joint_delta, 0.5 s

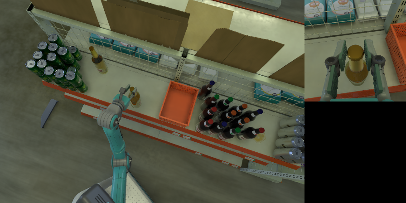R joints -53 48 110 -26 -99 -170, 817 518 1231, 80 36 -47, 41 -91 0, 29. Camera 673 186 2171, 19 21 -96, 76 -66 0

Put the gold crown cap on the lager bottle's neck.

R478513464419472552472
